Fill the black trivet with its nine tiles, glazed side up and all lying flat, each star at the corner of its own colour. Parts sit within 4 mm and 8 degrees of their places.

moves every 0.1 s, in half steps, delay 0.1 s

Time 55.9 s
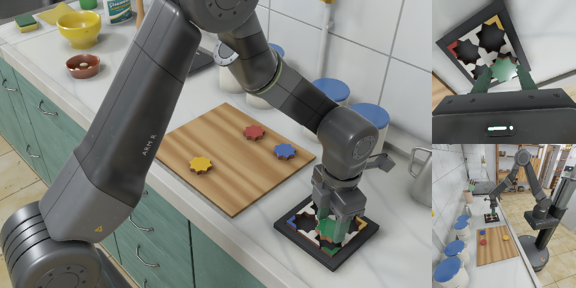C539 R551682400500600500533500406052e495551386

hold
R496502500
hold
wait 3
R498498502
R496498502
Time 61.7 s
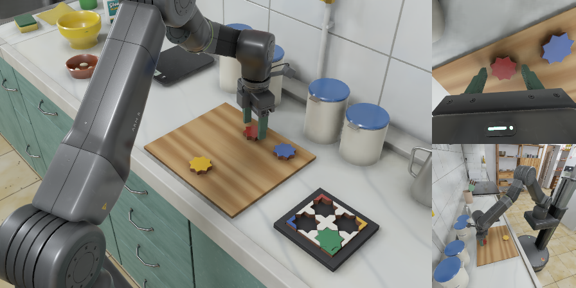C539 R519687489500600500542500409068e473571431

R500504498
R500500498
R500498498500500500460
R500498498500500500460
R500498498500500500460
hold
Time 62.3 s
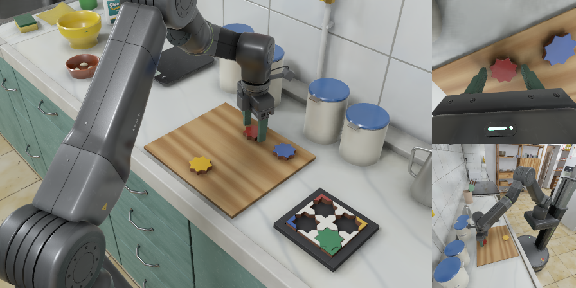C539 R519688489500600500542500409068e474572432

R500498498500500500460
R500498498500500500490
R500498498500500500490
R500498496500500500490
hold
hold
R500498498
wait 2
R500480498
R501462494
R509458477
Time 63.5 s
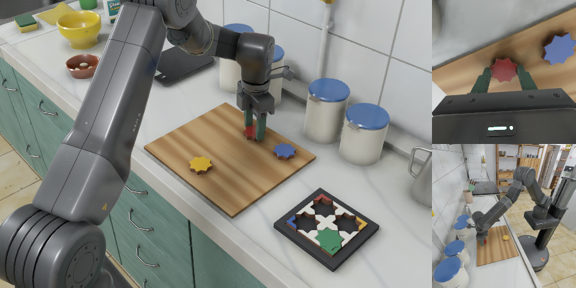C539 R519687489500600499542499409052e473571431

R519468456500502500500
R533476434500504500500
R539484417500504500500
R544490409500504500500
R544494407
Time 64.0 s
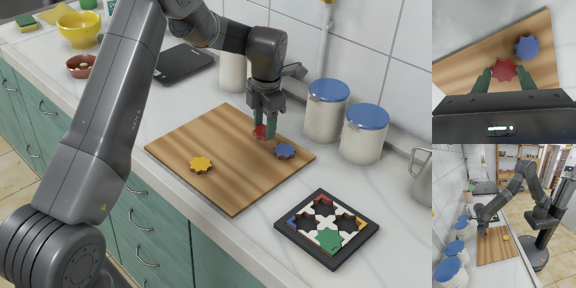C539 R526679476500600500540500408052e476563423

R544498409500504500500
R542500409500504500500
R544498409500504500500
R544498409
R542498409498504500500
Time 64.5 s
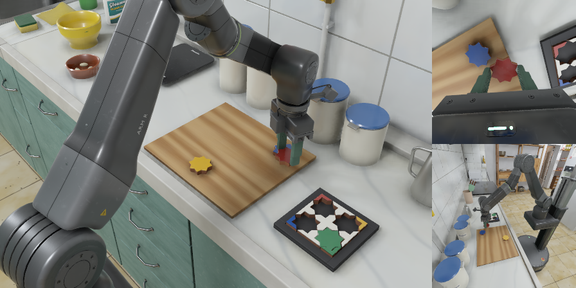C539 R537679452500600500537500407052e483557411

R542498409
R542502409500504498500
R541506413
R534508428500502500500
R524512449500502500500
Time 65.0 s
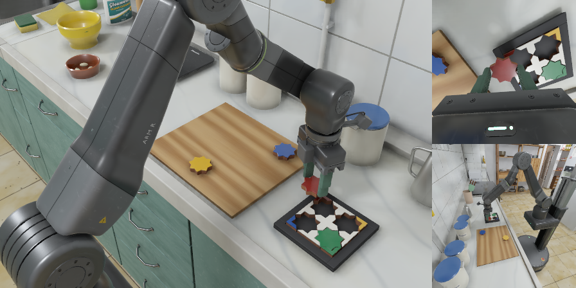C539 R549680428500600500534500406052e491554400

R511516473
R503514492
R500508498
R498502500
hold
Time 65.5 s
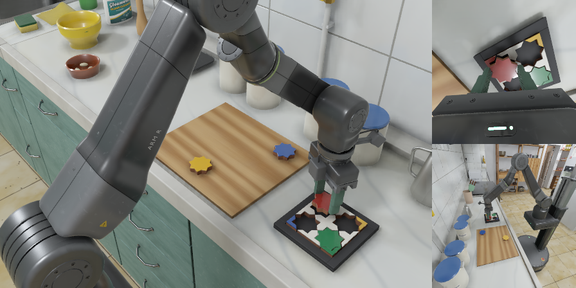C539 R553683421500600500533500406052e494556397

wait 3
R498498500
R496498500
hold
R498500500
hold
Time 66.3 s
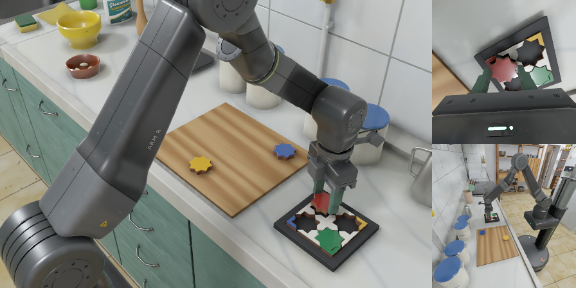C539 R552683421500600500533500406052e494556397

hold
R498502498
R498508498
R498514500
R498516500
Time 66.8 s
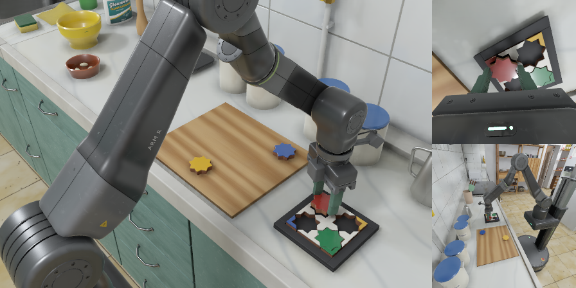C539 R552684421500600500533500406052e495556398

R500510500
R500506498500500500510
hold
hold
hold
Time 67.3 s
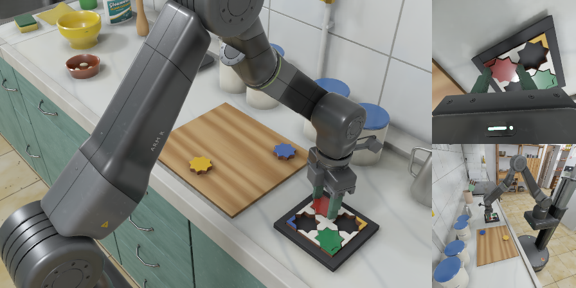C539 R552687421500600500533500406052e496558399

hold
hold
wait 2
R498482500
R496464502
R490460519500498500500
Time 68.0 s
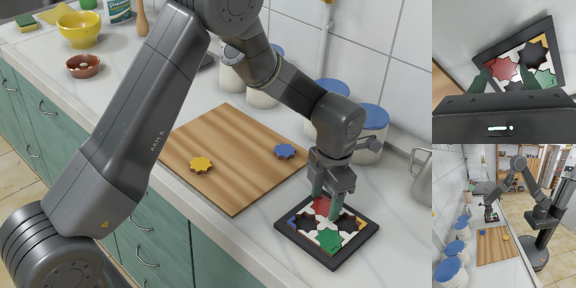C539 R552686421500600500533500406062e496557399

R484466540500496500506
R477476565500494500500
R473482582500492500500
R470490588500490500500
R470496588500490500500
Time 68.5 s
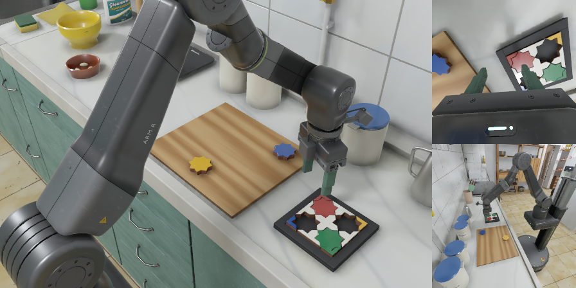C539 R548678434500600500537500407068e489555402

R469498586500490500500
R470498588502492500500
R470504588502492500500
R471508584500490500500
R475512567500492500500
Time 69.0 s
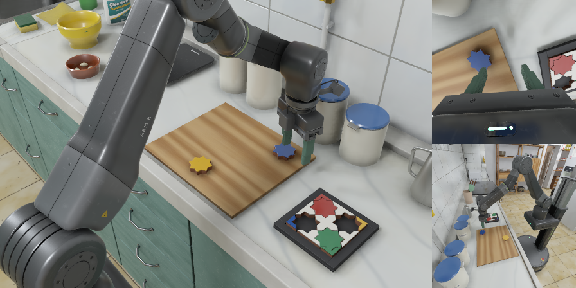C539 R540678458500600500545500411068e484560414

R481514548502494500500
R491508523
R497500508
R500498498
hold
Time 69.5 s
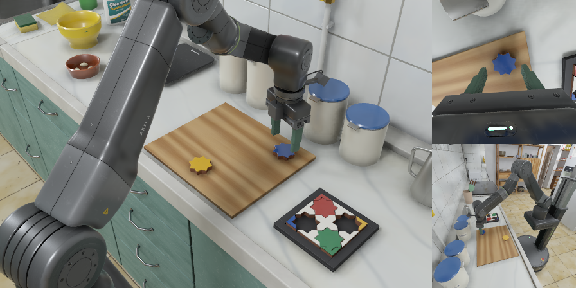C539 R536681470500600500549500413068e482565420

hold
hold
hold
R502498496
hold
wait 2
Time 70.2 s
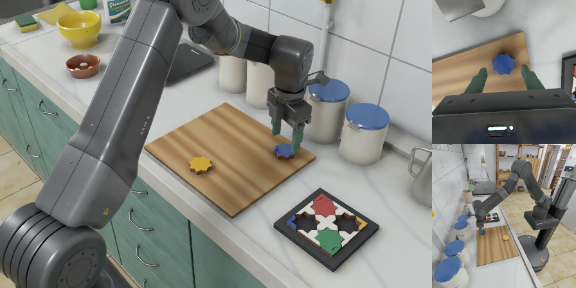C539 R537681469500600500549500413068e482564420

R498516498
R498532500500498500500
R500532500
R500520498
R500512496
hold
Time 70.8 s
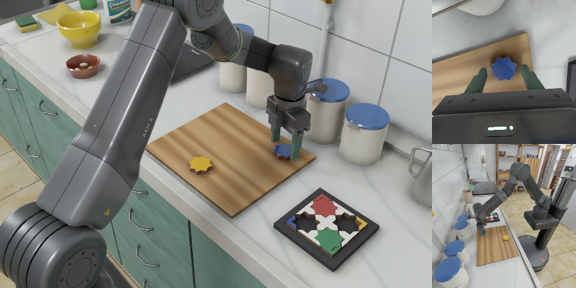C539 R537687469500600500550500413068e484568422

R500502498
R500500498500500500460
R500498498500500500460
R500498498500500500460
hold
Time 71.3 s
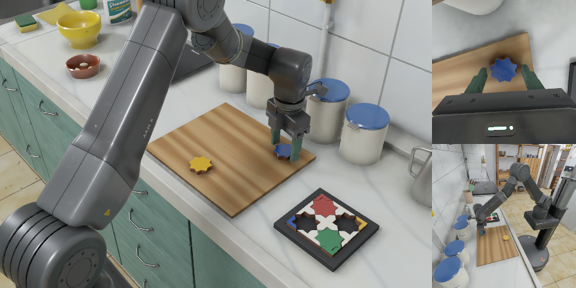C539 R537688469500600500550500413068e484568423

R498498498500500500460
R498498498500500500490
R498498500500500500490
R500498498500500500490
R500498498
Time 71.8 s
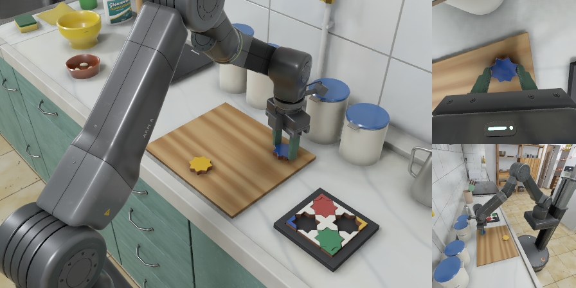C539 R537688469500600500550500413052e484568423

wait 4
R500480498
R499462494
R501458474500502500500
R502466447500506500500
R505476421500508500500
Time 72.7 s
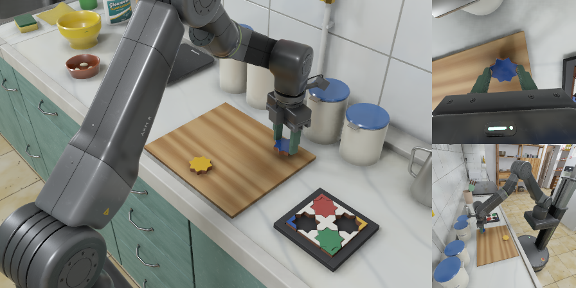C539 R537682467500600500549500413052e483564420

R507484401500508500500
R508492390500510500500
R508496390500510500500
R508498390500510500500
R508498390498510500500
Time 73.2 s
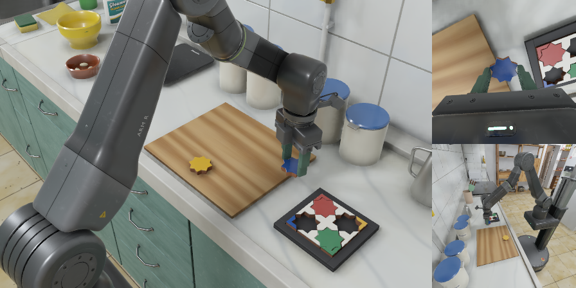C539 R539679439500600500541500409052e484553403

R508502390498510500500
R506506397500510500500
R505510415500508500500
R503512439498506500500
R500514468
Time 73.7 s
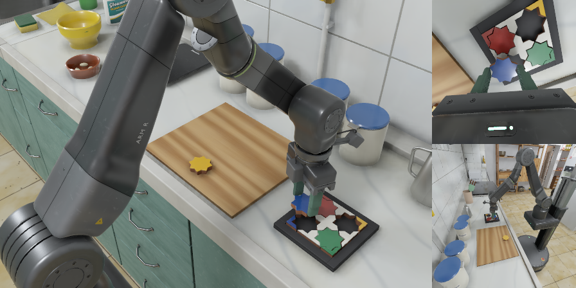C539 R541680415500600500534500406052e487549393

R499516488
hold
R498502500
hold
hold
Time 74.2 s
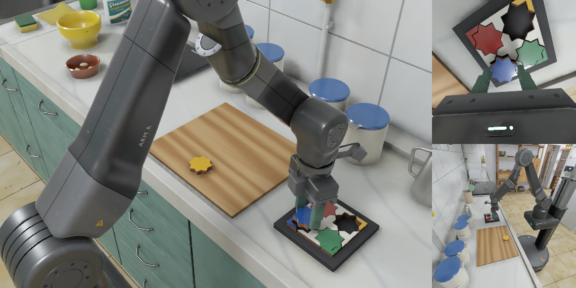C539 R541683411500600499533499405052e489550393

hold
hold
R498498500
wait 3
R498504500
R498510500502498500500
R498514498
R498514498
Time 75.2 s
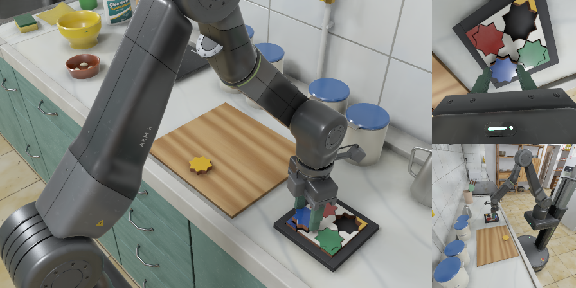C539 R541685411500600500533500406052e490551393

R498512500
R498508500500500498510
hold
R498498498500500500500
hold
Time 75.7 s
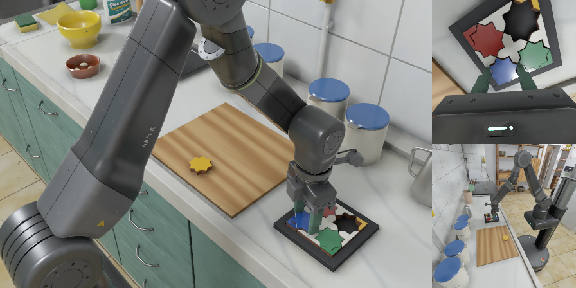C539 R541687411500600500533500406052e491552395

hold
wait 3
R500482500
R496464502
R477458515500494500500
R457466531500488500506
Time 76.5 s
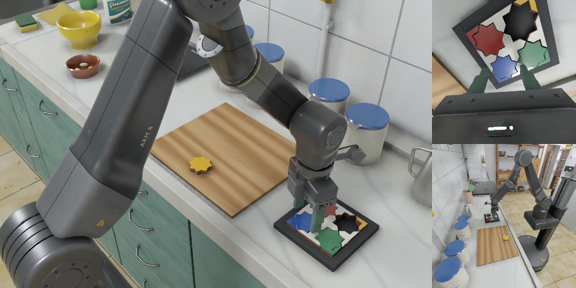C539 R541684412500600500533500406062e489550393

R435476552500482500500
R421484567500478500500
R412492572500474500500
R412496572500474500500
R411498570500474500500
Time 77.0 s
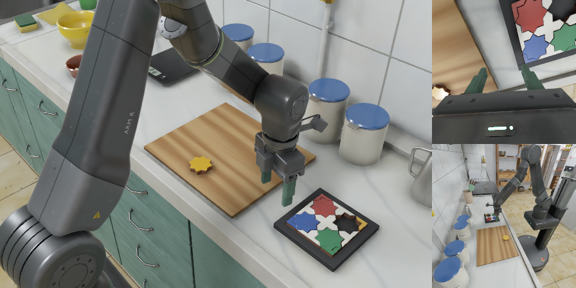C539 R524678426501600500549500413068e476545397

R413498570500474502500
R413500570500474502500
R413500570502474500500
R411502570502474500500
R415506566500476502500
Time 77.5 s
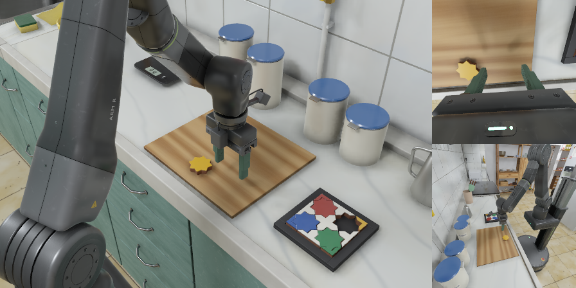C539 R501678445501600500569499427068e462545406

R432512554500480502500
R450514540502486502500
R474510519
R492504505500498500500
hold
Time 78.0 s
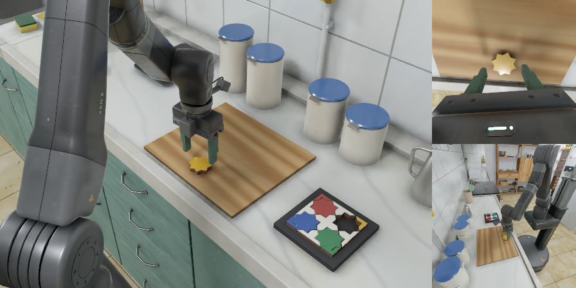C539 R484681458500600500579500439068e454547413

hold
hold
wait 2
R502496496
hold
hold
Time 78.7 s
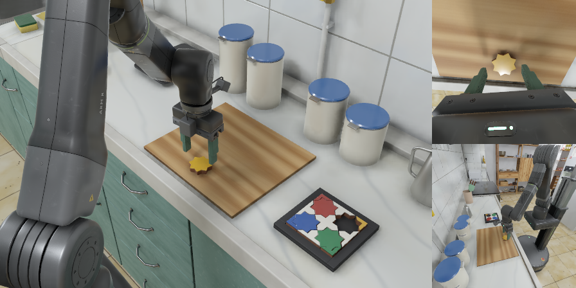C539 R485681458500600500579500439068e454547413

hold
R500516498
R500532498
R500532498
R500522498
R500512498502500500500
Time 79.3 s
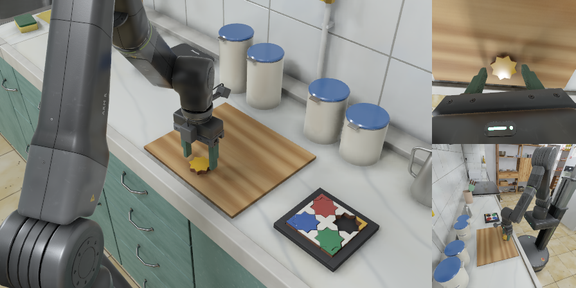C539 R485686458500600499579499439068e455550417

R500506496
hold
hold
R500498498500500500460
R500498498500500500460
R500498498500500500460
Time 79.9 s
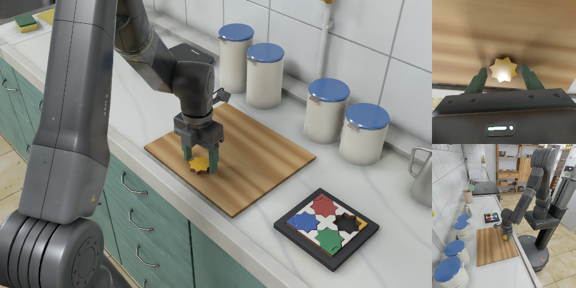C539 R485688458500600500579500439068e455551418

R500498498500500500460
R500498498500500500490
R500498498500500500490
R500498498500500500490
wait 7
R498480498
R502462496
